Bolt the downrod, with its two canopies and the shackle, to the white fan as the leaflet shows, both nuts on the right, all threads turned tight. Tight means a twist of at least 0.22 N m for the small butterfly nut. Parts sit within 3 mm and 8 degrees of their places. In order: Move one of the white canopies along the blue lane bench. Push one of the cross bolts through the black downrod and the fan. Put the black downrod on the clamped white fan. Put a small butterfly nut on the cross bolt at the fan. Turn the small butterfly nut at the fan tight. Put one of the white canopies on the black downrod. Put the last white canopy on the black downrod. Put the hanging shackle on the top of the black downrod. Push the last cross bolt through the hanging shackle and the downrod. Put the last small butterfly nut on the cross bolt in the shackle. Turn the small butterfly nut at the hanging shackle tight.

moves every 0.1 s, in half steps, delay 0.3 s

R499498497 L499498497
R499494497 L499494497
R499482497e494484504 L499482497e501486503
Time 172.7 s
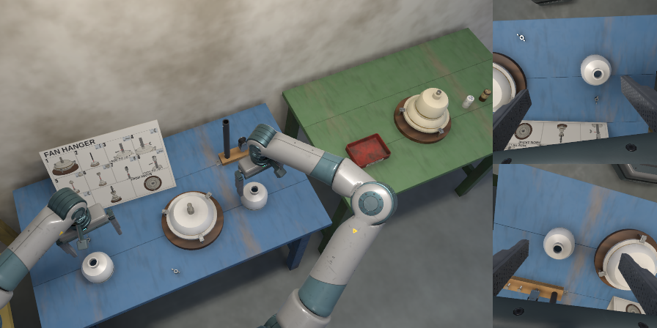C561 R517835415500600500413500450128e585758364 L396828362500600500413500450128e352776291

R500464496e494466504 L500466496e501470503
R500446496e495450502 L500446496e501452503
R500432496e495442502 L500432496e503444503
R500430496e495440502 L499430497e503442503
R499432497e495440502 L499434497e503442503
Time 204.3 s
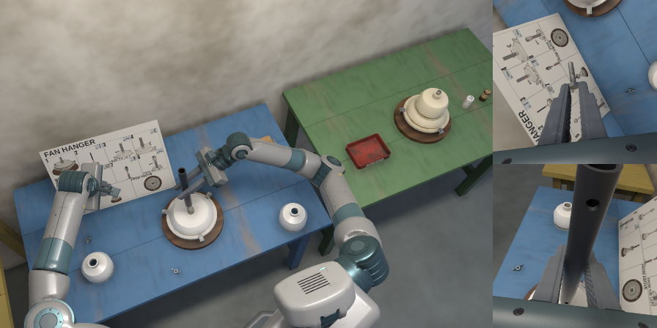C561 R450846411425557465458500591025e576846431 L398826405501592539496539408012e399767293

hold
R504496500
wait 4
R503498499
hold
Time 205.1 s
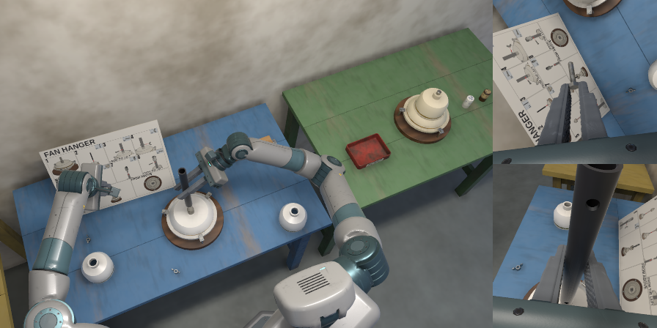C561 R450846411425557465458500591025e577846431 L398826405501592539496539408012e399767293

R501502498
R501504498
R502508496
R502510496
R503512497
R503512499
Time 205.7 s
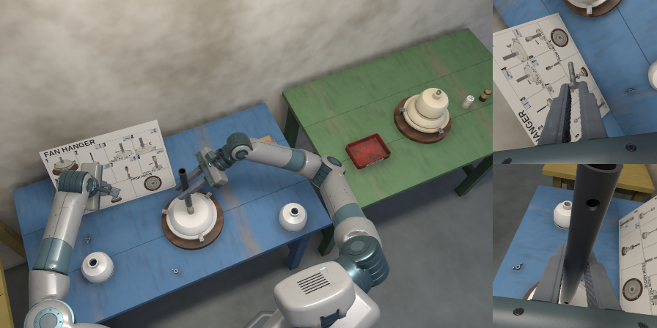C561 R450847411425557465458500591025e577847431 L398826405501592539496539408012e399767293

R503512499
R501512498
R501510498
R502512496
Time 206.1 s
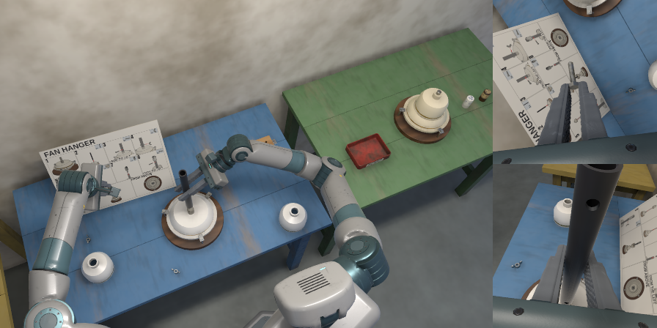C561 R450850411425557466458500591025e578848430 L398826405501592539496539408012e399767293

R502512496
R502512496499500502500
R501510498
R501510498
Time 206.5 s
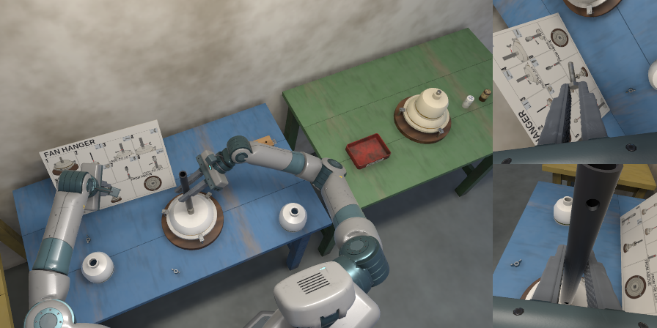C561 R450852411425557466458499591025e578849429 L398826405501592539496539408012e399767293

R501510498
R502512496
R502512496
R502512496
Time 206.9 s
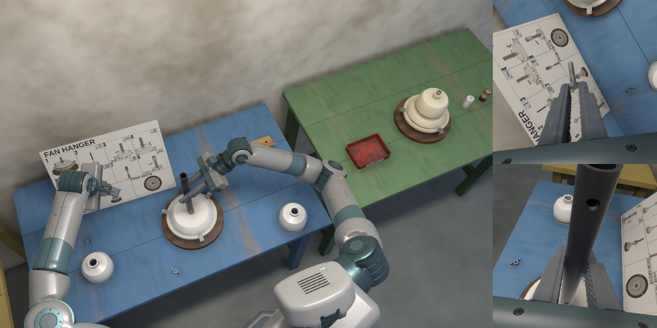C561 R450854411425556465458500591025e579850429 L398826405501592539496539408012e399767293

R502512496
R501512498
R501508498
hold
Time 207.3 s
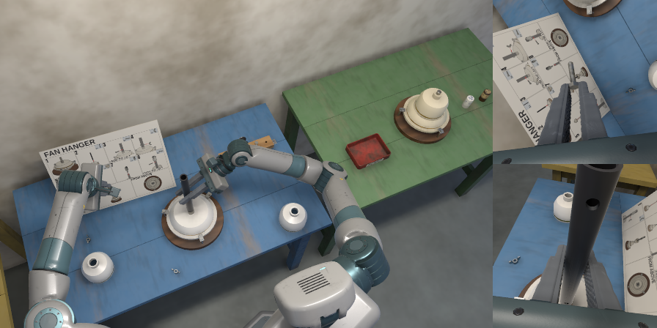C561 R450857411425556466458499591025e579852428 L398826405501592539496539408012e399767293

hold
hold
R501496498
hold
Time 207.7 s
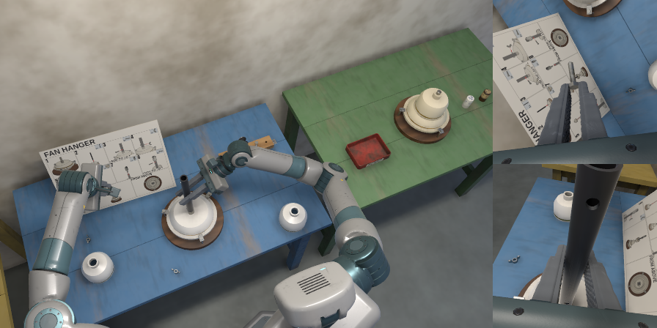C561 R450858411425556465458500591025e580852428 L398826405501592539496539408012e399767293

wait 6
R503496499500500500535 L503500497
R501498498 L516518498499498491500
R504498500 L533542499499494482500
R519500506 L556578500497490466500
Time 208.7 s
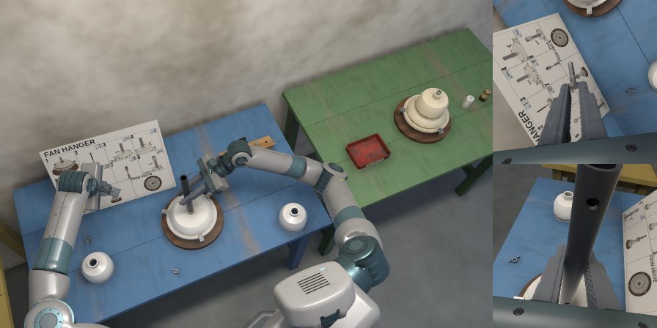C561 R450858411425556465458500591026e579852428 L398826405501592539496539408012e399767293

R538500514 L573604502497488455500
R561496525 L586624501494486448500
R580494531502498501500 L592628502493486445500
R595500531509494499500 L595628501489486443500e501612524
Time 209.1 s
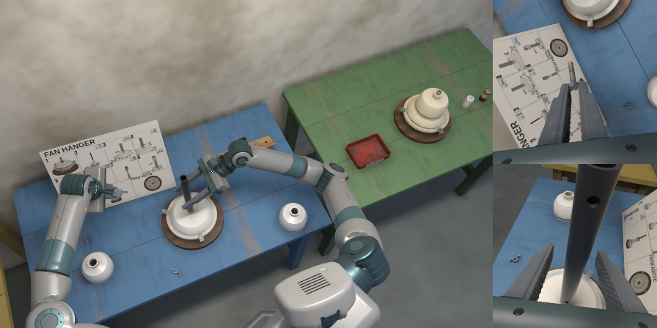C561 R452858412425556465458500591060e582852428 L405836405513592538505538408012e397775294

R606514520522486498495 L595628501487486443500e507614529
R606538496540472497500 L593628500484486444500e515618532
R597560471555458497491 L591628501484488446500e522620535
R577572445565448495500 L592626502483488447500
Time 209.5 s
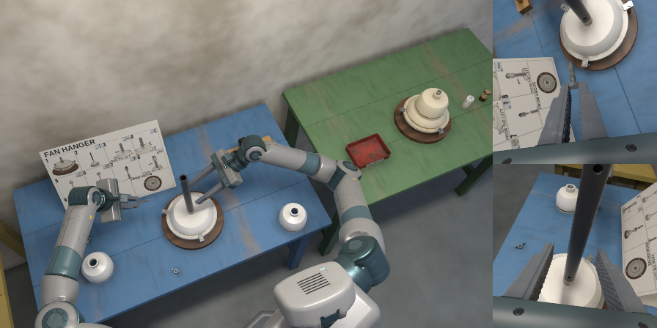C561 R466858417426558466456496590058e595849429 L419857406537586535523528407012e397792297

R556572432568442493494 L592616503481490451500
R533568421568438493500 L579582507487492464500
R512562414566436493495 L561546510
R492558406562434491500 L537516509
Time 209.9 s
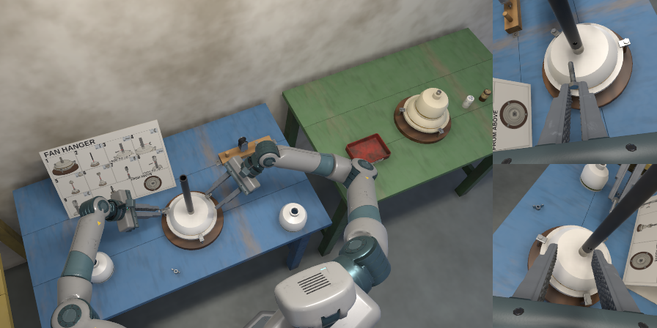C561 R480868411435570470435471570043e604847429 L434877406559575530535510407012e400810302

R476552401559432488494 L520502504499500497500
R457548400557430487500
R445546399554426486500
R433544401550424484500
